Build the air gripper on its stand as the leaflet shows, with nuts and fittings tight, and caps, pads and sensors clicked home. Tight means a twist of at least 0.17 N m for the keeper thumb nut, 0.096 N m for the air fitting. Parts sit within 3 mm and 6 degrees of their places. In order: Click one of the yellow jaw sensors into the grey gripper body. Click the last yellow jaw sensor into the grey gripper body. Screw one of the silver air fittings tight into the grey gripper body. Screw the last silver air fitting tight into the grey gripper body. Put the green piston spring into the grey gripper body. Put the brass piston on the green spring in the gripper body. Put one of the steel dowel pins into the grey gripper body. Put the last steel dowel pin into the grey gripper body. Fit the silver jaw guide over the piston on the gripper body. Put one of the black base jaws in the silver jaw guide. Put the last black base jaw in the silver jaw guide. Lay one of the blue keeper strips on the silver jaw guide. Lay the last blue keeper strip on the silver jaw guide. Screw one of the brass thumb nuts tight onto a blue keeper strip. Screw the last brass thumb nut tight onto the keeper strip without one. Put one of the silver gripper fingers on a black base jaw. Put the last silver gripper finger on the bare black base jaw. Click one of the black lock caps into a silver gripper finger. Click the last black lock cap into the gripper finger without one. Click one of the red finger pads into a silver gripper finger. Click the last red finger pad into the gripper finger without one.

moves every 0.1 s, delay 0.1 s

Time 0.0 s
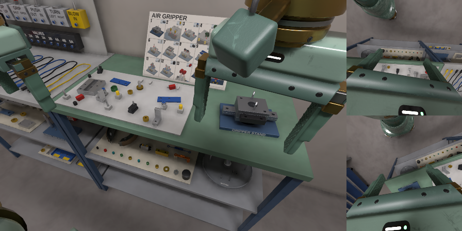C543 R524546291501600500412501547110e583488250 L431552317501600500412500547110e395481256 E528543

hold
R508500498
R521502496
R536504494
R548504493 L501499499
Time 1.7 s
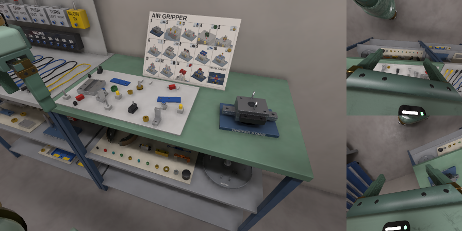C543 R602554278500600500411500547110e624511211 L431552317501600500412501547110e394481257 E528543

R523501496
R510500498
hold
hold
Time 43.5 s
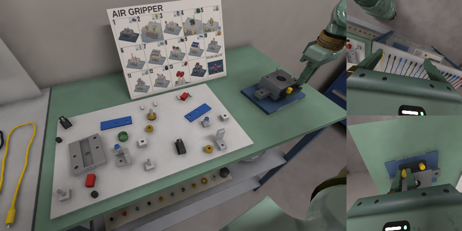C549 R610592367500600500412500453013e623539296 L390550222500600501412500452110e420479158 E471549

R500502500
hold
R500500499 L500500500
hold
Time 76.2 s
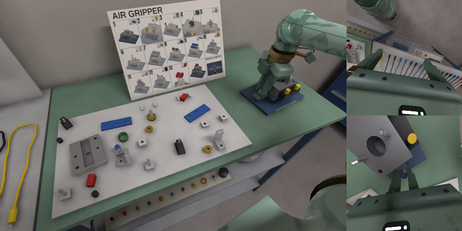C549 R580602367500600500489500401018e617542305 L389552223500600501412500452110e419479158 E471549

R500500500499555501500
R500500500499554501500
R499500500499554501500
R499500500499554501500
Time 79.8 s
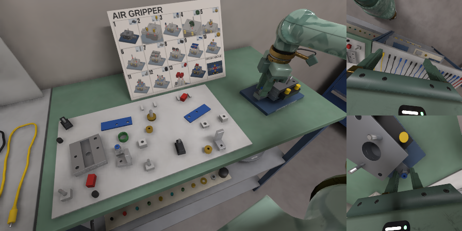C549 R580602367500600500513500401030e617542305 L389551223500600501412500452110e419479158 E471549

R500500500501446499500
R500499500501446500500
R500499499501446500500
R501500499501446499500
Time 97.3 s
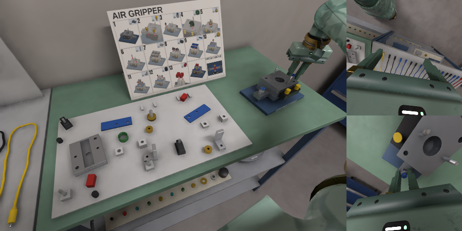C549 R615601386501600500408501539018e608551314 L389551223500600501412500452110e419479158 E471549

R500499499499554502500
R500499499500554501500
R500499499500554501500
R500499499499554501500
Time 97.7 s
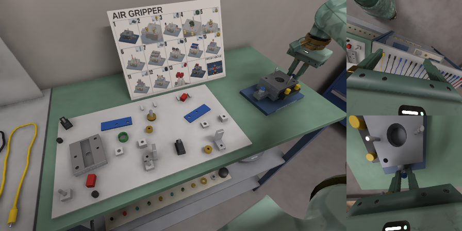C549 R615601386500600500464500593018e608550314 L389551223500600501412500452110e419479158 E471549

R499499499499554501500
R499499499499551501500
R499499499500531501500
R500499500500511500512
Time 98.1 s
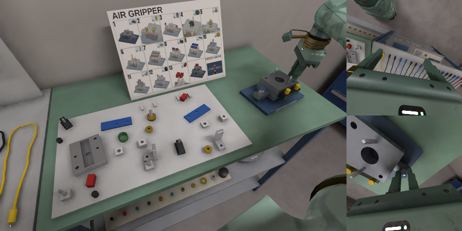C549 R615601386500600501531499595021e609550314 L389551223500600501412500452110e419479158 E471549

hold
hold
R500500499
R500500499500496500500
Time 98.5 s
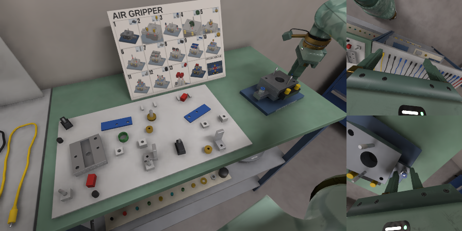C549 R615601386500600500531500595030e609550314 L389551223500600501412500452110e419479158 E471549

R500499499500478500500
R500499500500457500500
R500500500501448500500
R500500500501446499500
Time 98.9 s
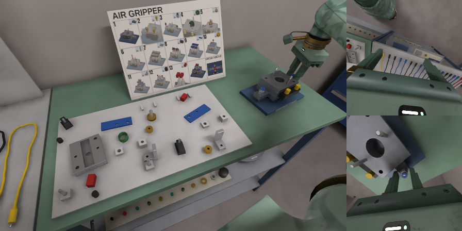C549 R615601386500600500479500598030e608550314 L389552223500600501412500452110e419479158 E471549

R500499500501446499500
R500500499501446499500
R500500499501446499500
R500499500501446499500
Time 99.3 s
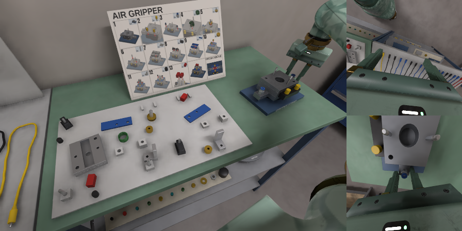C549 R615601386500600500415500553030e608551314 L389552223500600501412500452110e419479158 E471549

R500500500500446500500
R500500500500446500500
R500500500501446499500
R500500499501446499500
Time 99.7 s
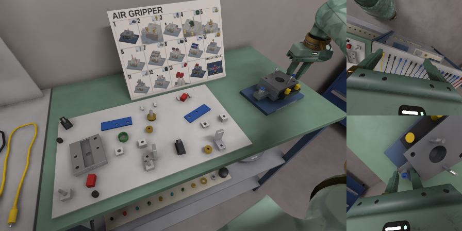C549 R615601386500600500403500476030e607552314 L389551223500600501412500452110e419479158 E471549

R500499499501446499500
R500499500501446499500
R500500500501446499500
R500500500501446500500
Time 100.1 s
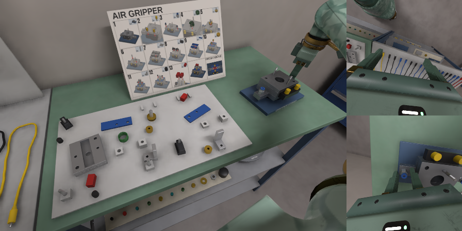C549 R615601386500600500450500413030e607554315 L389552223500600501412500452110e419479158 E471549

R500500500501446500500
R500499500501446499500
R500499499501446499500
R500500499501446499500
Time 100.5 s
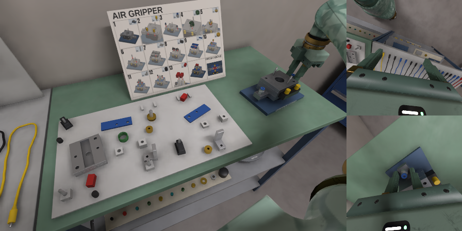C549 R615601386500600500528500404030e606555315 L389552223500600501412500452110e419479158 E471549

R500500500501446499500
R500500500501446500500
R500499500501445500500
R500500500501446499500
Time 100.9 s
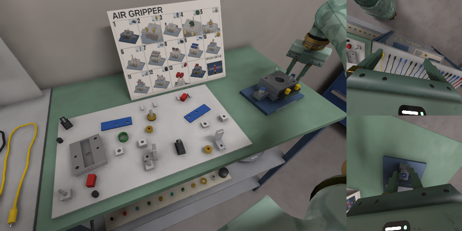C549 R615601386500600500589500454030e605556315 L389552223500600501412500452110e419479158 E471549

R500500500501446499500
R500499499501450500500
R501499499501468500500
hold
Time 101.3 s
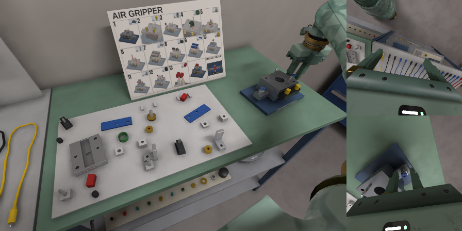C549 R615601386500600500598500520030e605557315 L389551223500600501412500452110e419479158 E471549

hold
hold
hold
R500500500500499500500
R500500501500499500470
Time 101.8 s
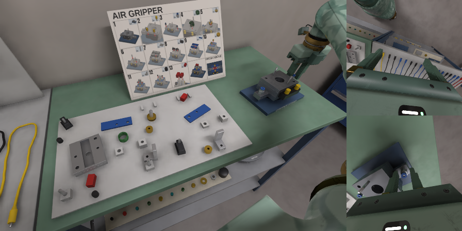C549 R615601386500600500598500521030e605557315 L389551223500600501412500452110e419479158 E471549

hold
R500500500
hold
R500500500500503500500
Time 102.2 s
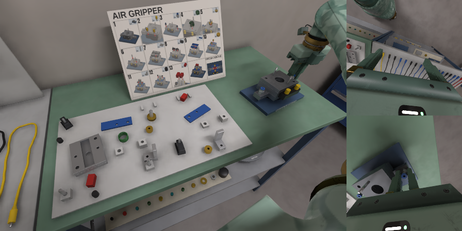C549 R615601386500600500598500522018e605557316 L389552223500600501412500452110e419479158 E471549

R500500500500522500500
R500500500499543501500
R500500500499552501500
R500500500499554501500
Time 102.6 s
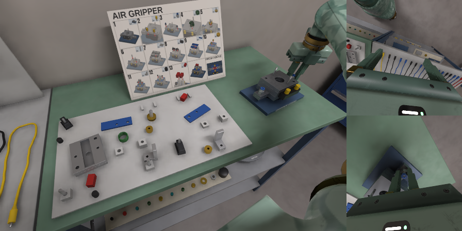C549 R615601386500600500595500470018e605556315 L389552223500600501412500452110e419479158 E471549

R500500500499555501500
R500500500499555501500
R500500500499555501500
R500500500499554501500
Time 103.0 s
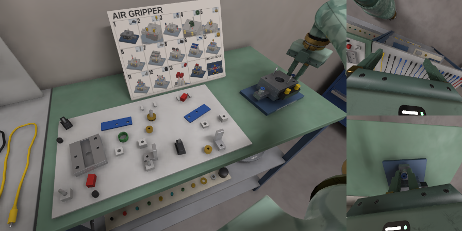C549 R615601386500600500534500406018e606555315 L389552223500600501412500452110e419479158 E471549

R500500500499554500500
R500500500499555500500
R500500500499555501500
R500500500499554501500
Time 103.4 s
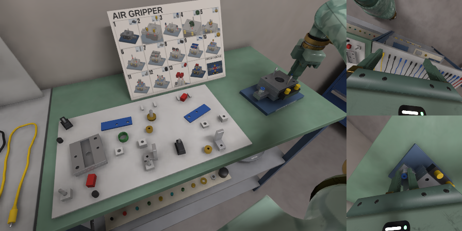C549 R615601386500600500465500406018e607554315 L389552223500600501412500452110e419479158 E471549

R500500500499555501500
R500500500499554501500
R500500500499554501500
R500500500499555501500
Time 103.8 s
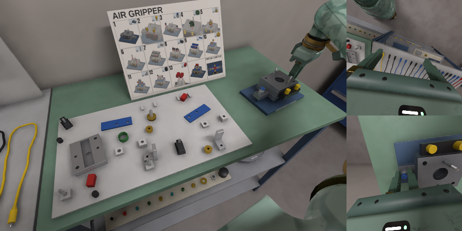C549 R615601386501600500408501461018e607553315 L389552223500600501412500452110e419479158 E471549

R500500500499555501500
R500500500499554501500
R500500500499554501500
R500500500500554501500
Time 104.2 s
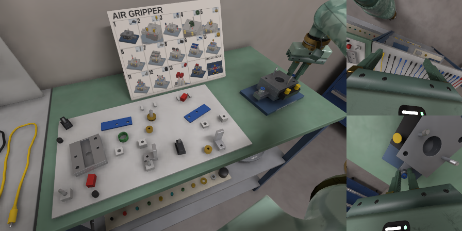C549 R615601386501600500408501540018e607552315 L389552223500600501412500452110e419479158 E471549

R500500500500555501500
R500500500500555501500
R500500500500555502500
R500500500499554501500
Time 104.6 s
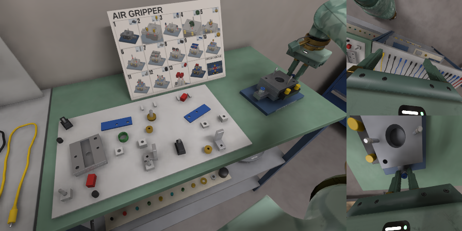C549 R615601386500600500466500594018e608551314 L389552223500600501412500452110e419479158 E471549

R500500500499554501500
R500500500500551501500
R500500500500532501500
R500500500500512500512
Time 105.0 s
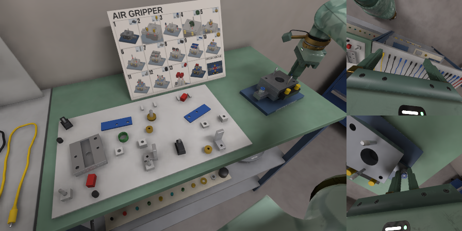C549 R615601386500600500532500595018e608550314 L389552223500600501412500452110e419479158 E471549

hold
hold
R501499500
R501499500500496500500
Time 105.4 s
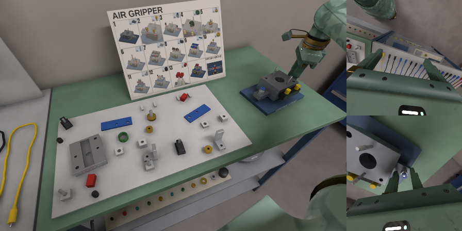C549 R615601386500600500534500594030e608550314 L389551223500600501412500452110e419479158 E471549

R500499500500478500500
R499500499500457500500
R500500499501448499500
R500499500501446499500
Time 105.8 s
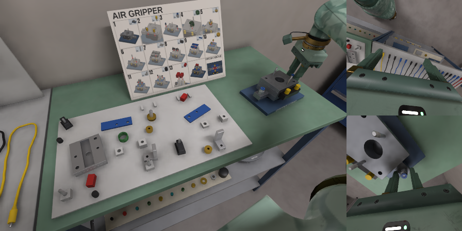C549 R615601386500600500482500598030e608551314 L389551223500600501412500452110e419479158 E471549

R500499500501446500500
R500500500501446500500
R501500499501446499500
R500500499501446499500
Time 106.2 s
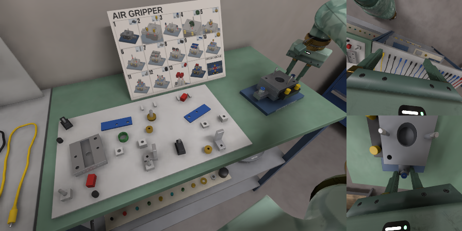C549 R615601386500600500417500556030e608552314 L389551223500600501412500452110e419479158 E471549

R500500500501446499500
R500500500501446499500
R500499500501446499500
R500499499501446499500
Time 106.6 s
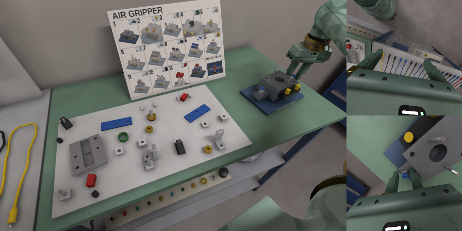C549 R615601386500600500402500479030e607553314 L389551223500600501412500452110e419479158 E471549

R500500499501446499500
R500500500500446499500
R500499500500446499500
R500499500501446499500
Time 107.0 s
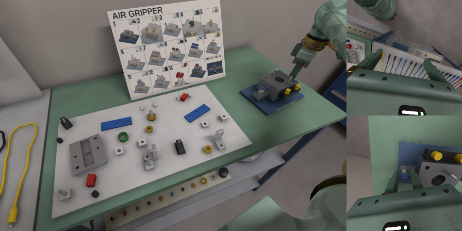C549 R615601386500600500448500415030e606554315 L389552223500600501412500452110e419479158 E471549

R500500500501446500500
R500500500501446500500
R500500500501446499500
R500500499501447499500
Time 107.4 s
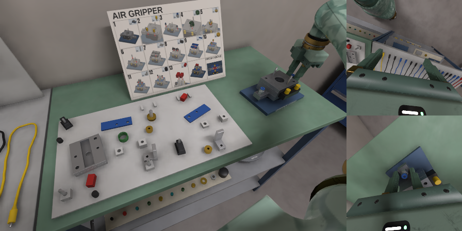C549 R615601386500600500526500403030e606555315 L389551223500600501412500452110e419479158 E471549

R500499499501447499500
R500499500501446500500
R500500500501446500500
R500500500501446499500
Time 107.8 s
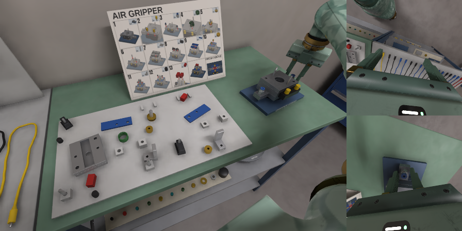C549 R615601386500600500587500451030e605556316 L389552223500600501412500452110e419479158 E471549

R500500500502445499500
R500499500501450500500
R501499499500468500500
hold
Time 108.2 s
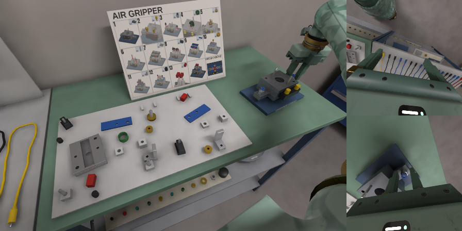C549 R615601386500600500599500516030e604557316 L389552223500600501412500452110e419479158 E471549

R500500500
hold
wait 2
R500499500501500500470
hold
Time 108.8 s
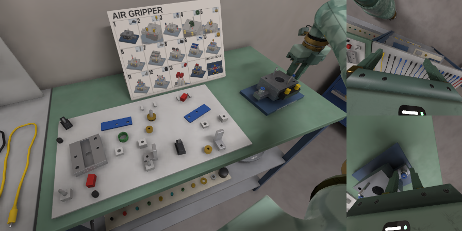C549 R615601386500600500598500518030e605557316 L389551223500600501412500452110e419479158 E471549

R500500499500500500500
hold
R500500499499513500500
R500500499499535500500
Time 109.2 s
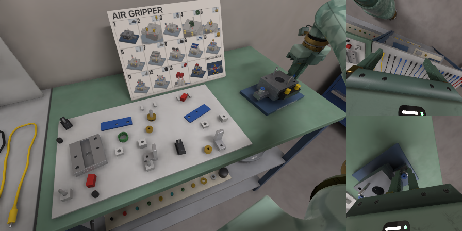C549 R615601386500600500599500516018e605557316 L389552223500600501412500452110e419479158 E471549

R500500499499550501500
R500500499499554501500
R500500499499555501500
R500500499499554501500
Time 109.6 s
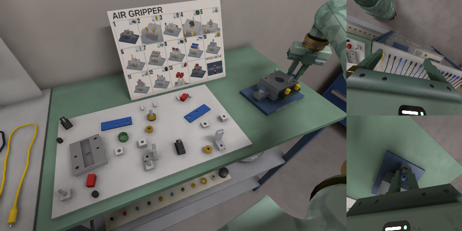C549 R615601386500600500585500447018e606556315 L389552223500600501412500452110e419479158 E471549

R500500499499554501500
R500500500499554501500
R500500500499554501500
R500500500499554501500
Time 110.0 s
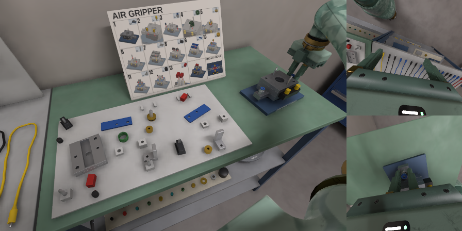C549 R615601386500600500520500402018e606555315 L389552223500600501412500452110e419479158 E471549

R500500500499554501500
R500500500499554501500
R500499500499554501500
R500499500499554501500
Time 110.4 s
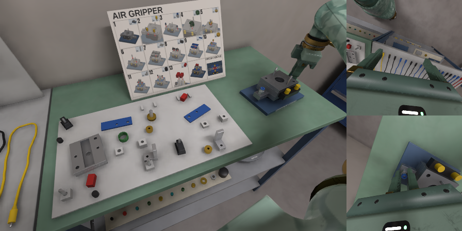C549 R615602386500600500444500417018e607554315 L389552223500600501412500452110e419479158 E471549

R500499500499554501500
R500499501499554501500
R500499501500554501500
R500499501500554501500
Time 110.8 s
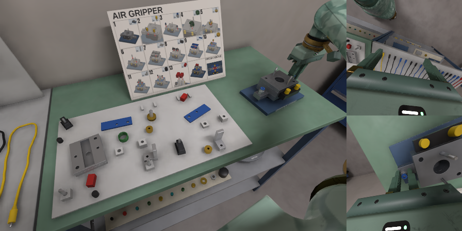C549 R615602386500600500401500483018e607553315 L389552223500600501412500452110e419479159 E471549

R500499501500554501500
R500499501499554501500
R500499501500554501500
R501499501500554501500
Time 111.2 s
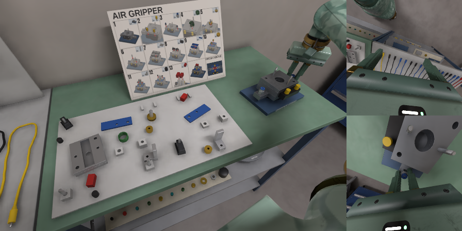C549 R615602386500600499419501559018e608552315 L389552223500600501412500452110e419479158 E471549

R501499501500554501500
R501499501500554501500
R501499501500554501500
R501499500499554501500
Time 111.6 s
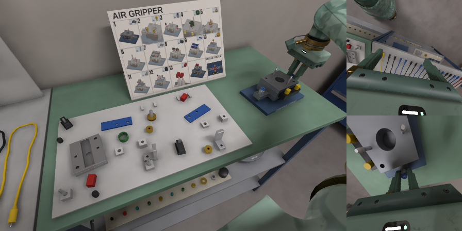C549 R615602386500600500486500599018e608551314 L389552223500600501412500452110e419479158 E471549

R501499500499542500500
R501499500500520500500
R501499500500505500512
hold
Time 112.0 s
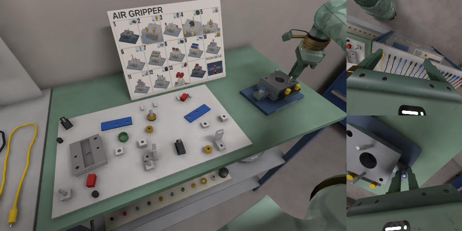C549 R615602386499600500534500594018e608550314 L389552223500600501412500452110e419479158 E471549

hold
hold
R499500500501488499500
R500500500501467499500
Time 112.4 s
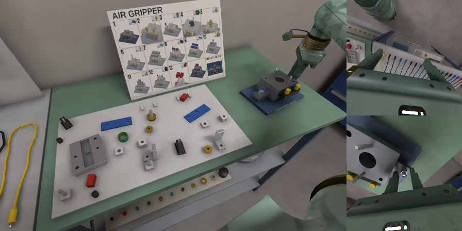C549 R615602386500600500532500595030e608550314 L389552223500600501412500452110e419479158 E471549

R500499500501451499500
R500500499501446500500
R500500499501446500500
R501499500501446499500
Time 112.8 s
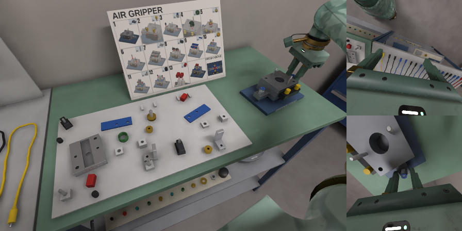C549 R615602386500600500463499593030e608551314 L389552223500600501412500452110e419479158 E471549

R500499500501445499500
R500500499500446499500
R500500499501446499500
R500500500501446499500
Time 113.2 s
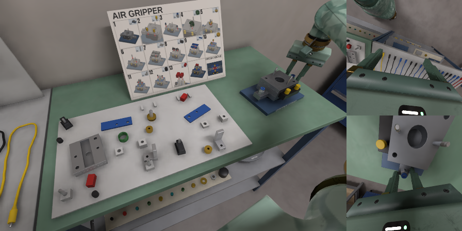C549 R615602386500600500408500538030e607552314 L389552223500600501412500452110e419479158 E471549

R500499500501445499500
R500500500501446499500
R500500500501447499500
R500500499501446499500
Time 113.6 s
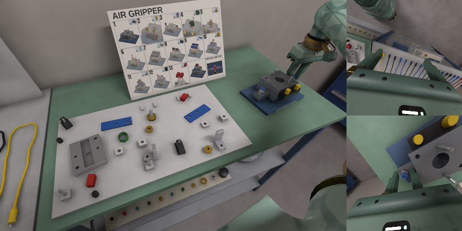C549 R615602386500600500409500459030e607554315 L389552223500600501412500452110e419479158 E471549

R500499499501446499500e501499501
R501499500501446499500
R501499500501446499500
R500500500501446499500
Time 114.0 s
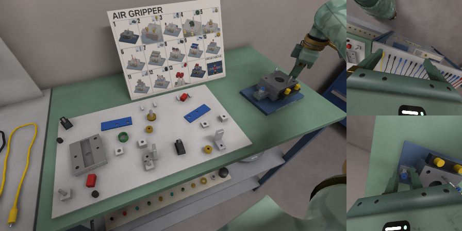C549 R615602386500600500466500406030e607554315 L389552223500600501412500452110e419479158 E471549

R500500500501446499500
R500500499501445499500
R500500499501446500500
R500500500501446499500
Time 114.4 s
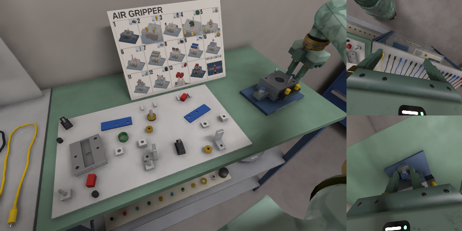C549 R615602386500600500553500415030e606555315 L389552223500600501412500452110e419479158 E471549

R500499500501446499500
R500499500501446499500
R500499500501446499500
R500500500501446499500
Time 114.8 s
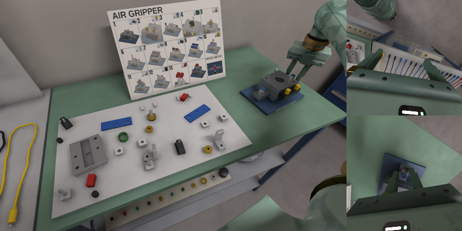C549 R615602386500600500595500470030e605556315 L389552223500600501412500452110e419479158 E471549

R500500500501458500500
R500500499500480500500
R500499499500495500500
hold
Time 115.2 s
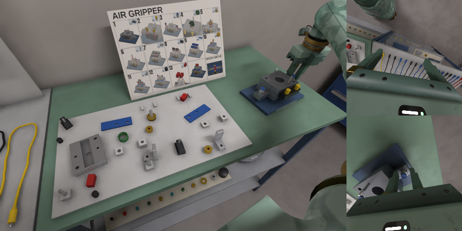C549 R615602386500600500598500518030e605557315 L389552223500600501412500452110e419479158 E471549

hold
R500500500
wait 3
R500499500500500500470
hold
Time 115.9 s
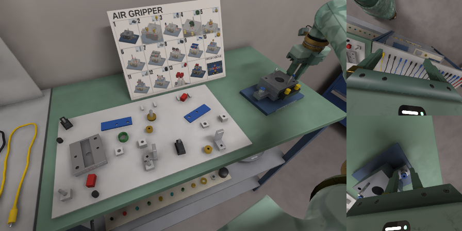C549 R615602386500600500598500518023e605557315 L389552223500600501412500452110e419479158 E471549

hold
hold
R500500499500513500500
R500500499499536500500
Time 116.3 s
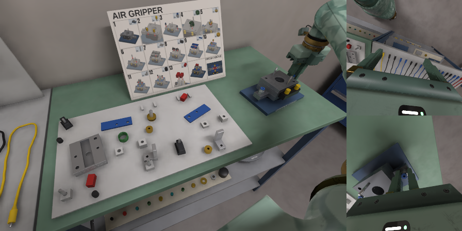C549 R615602386500600500599500510018e605557315 L389552223500600501412500452110e419479158 E471549

R500500499499551501500
R500500500499555501500
R500500500499554501500
R500500500499554501500
